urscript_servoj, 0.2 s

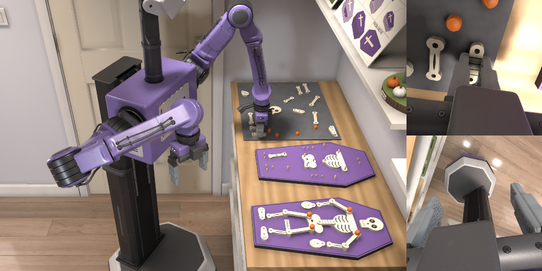R joints 154 73 58 129 76 128 -149, 343 -267 286, 0 0 -100, -38 -93 0, 94. L joints 153 14 -21 137 -6 -14 16, 320 361 22, 0 0 -100, 46 -89 0, 16. Torso joints 740. Base. Camera 866 -1117 1146, -39 71 -59, 88 48 -1
servoj([2.6850, 1.2663, 1.0046, 2.2440, 1.3240, 2.2347, -2.6059]) # right
rq_move(0) # right
servoj([2.6656, 0.2470, -0.3718, 2.3908, -0.1105, -0.2530, 0.2728]) # left
rq_move(212) # left
set_torso([0.740])
set_base([0.000, 0.000, 0.0000])

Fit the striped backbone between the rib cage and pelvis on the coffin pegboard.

servoj([2.6864, 1.2686, 1.0040, 2.2451, 1.3224, 2.2364, -2.6073]) # right
servoj([2.7551, 0.2144, -0.3693, 2.3933, -0.0730, -0.3592, 0.3059]) # left
rq_move(254) # left
set_base([0.000, 0.000, -0.0002])
